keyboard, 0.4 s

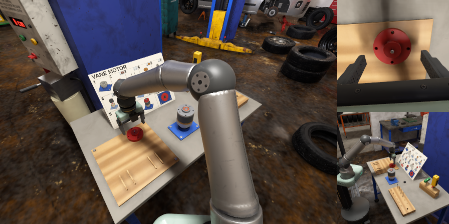R -170 575 473, 0 100 0, 76 0 65, 97. Base. Head 2 45. Camera 645, 0 71 71, 100 0 0

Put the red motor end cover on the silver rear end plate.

> a1 f36
